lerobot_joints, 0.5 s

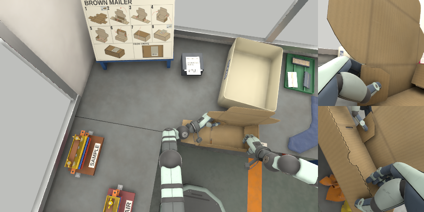R joints 102 31 70 111 60 26 -32, 496 -100 871, -5 -9 -99, 95 29 -8, 40, tips 12 17 106, 17 65 106, 3 74 105, -10 79 102. L joints 79 11 5 48 -74 17 -2, 602 41 859, 5 -93 -36, -89 12 -44, 0, tips 15 -36 101, 17 -52 106, 5 -46 105, -10 -40 101. Torso joints 709. Base. Camera 304 302 1827, 32 6 -94, 17 -98 0
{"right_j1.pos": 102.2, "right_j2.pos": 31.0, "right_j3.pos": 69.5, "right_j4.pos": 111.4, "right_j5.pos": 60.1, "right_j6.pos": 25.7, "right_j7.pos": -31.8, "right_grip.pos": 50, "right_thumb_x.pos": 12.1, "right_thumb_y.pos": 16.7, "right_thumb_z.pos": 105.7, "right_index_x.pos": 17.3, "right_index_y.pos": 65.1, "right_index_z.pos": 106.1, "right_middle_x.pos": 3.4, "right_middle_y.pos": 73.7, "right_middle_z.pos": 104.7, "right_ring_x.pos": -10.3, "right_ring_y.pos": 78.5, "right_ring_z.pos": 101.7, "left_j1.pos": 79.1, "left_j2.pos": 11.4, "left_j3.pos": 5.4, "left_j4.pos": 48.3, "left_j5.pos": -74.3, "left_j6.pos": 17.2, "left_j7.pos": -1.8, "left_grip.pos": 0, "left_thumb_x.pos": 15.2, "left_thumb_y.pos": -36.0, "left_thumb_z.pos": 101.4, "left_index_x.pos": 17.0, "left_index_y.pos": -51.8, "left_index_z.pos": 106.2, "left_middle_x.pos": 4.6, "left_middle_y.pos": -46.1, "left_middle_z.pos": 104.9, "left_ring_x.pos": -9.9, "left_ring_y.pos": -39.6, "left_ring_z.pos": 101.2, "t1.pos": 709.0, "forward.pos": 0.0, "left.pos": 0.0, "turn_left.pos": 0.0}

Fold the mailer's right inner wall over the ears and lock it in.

{"right_j1.pos": 102.2, "right_j2.pos": 30.7, "right_j3.pos": 69.6, "right_j4.pos": 111.1, "right_j5.pos": 60.1, "right_j6.pos": 25.6, "right_j7.pos": -31.7, "right_grip.pos": 17, "right_thumb_x.pos": 12.7, "right_thumb_y.pos": 21.5, "right_thumb_z.pos": 103.4, "right_index_x.pos": 17.2, "right_index_y.pos": 57.5, "right_index_z.pos": 104.4, "right_middle_x.pos": 3.3, "right_middle_y.pos": 59.6, "right_middle_z.pos": 104.6, "right_ring_x.pos": -10.2, "right_ring_y.pos": 58.2, "right_ring_z.pos": 101.8, "left_j1.pos": 78.7, "left_j2.pos": 11.2, "left_j3.pos": 5.3, "left_j4.pos": 48.0, "left_j5.pos": -74.2, "left_j6.pos": 16.8, "left_j7.pos": -1.8, "left_grip.pos": 0, "left_thumb_x.pos": 8.1, "left_thumb_y.pos": -60.5, "left_thumb_z.pos": 86.2, "left_index_x.pos": 16.3, "left_index_y.pos": -26.0, "left_index_z.pos": 93.3, "left_middle_x.pos": 4.3, "left_middle_y.pos": -34.9, "left_middle_z.pos": 98.8, "left_ring_x.pos": -9.4, "left_ring_y.pos": -37.9, "left_ring_z.pos": 100.2, "t1.pos": 708.7, "forward.pos": 0.1, "left.pos": 0.0, "turn_left.pos": 0.0}
